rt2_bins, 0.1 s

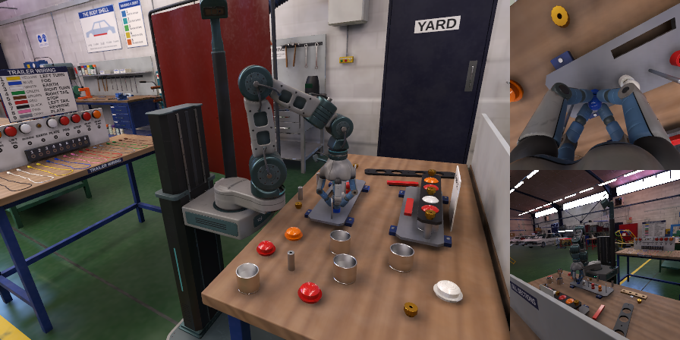R 413 97 57, 0 0 -100, 95 31 0, 18, tips 0 -18 155, 18 0 155, 0 19 156, -19 0 156. Base. Camera 641 -802 524, -48 80 -35, 87 49 -7

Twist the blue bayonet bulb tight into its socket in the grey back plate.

0 128 128 131 128 128 128 247 128 123 130 135 128 131 128 136 131 120 128 131 128 128 128
